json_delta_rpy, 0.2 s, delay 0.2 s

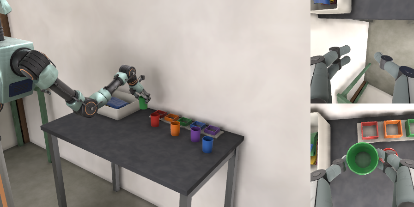R 698 -296 152, 53 0 -85, -1 -100 0, 45, tips 0 -31 146, 12 32 147, -12 30 146. L 468 250 167, 50 -5 -86, -87 0 -50, 46, tips 0 32 145, 12 -31 146, -12 -31 147. Base. Camera -643 -1411 844, 73 56 -38, 60 -80 -1

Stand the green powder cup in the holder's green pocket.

{"right": {"position": {"x": 0.0, "y": 2.6, "z": 0.8}, "rotation": {"roll": -0.2, "pitch": 0.0, "yaw": 0.0}, "grip": 0.24}, "left": {"position": {"x": 0.1, "y": 2.8, "z": -0.7}}, "base": {"forward": 0.1, "left": -15.5, "turn_left": 0.0}}
